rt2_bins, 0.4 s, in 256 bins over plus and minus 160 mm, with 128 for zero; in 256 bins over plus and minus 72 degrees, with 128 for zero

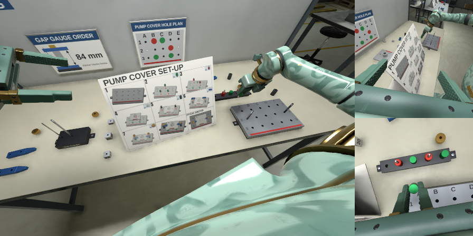R 420 -519 950, 34 -5 -94, -19 -98 -2, 18. L 469 89 1199, 5 -90 -44, -100 -1 -9, 110. Base. Camera 124 -33 1390, 53 -26 -80, -44 -90 0

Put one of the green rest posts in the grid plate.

0 66 118 127 128 128 114 255 128 128 128 128 128 128 0 128 128 128
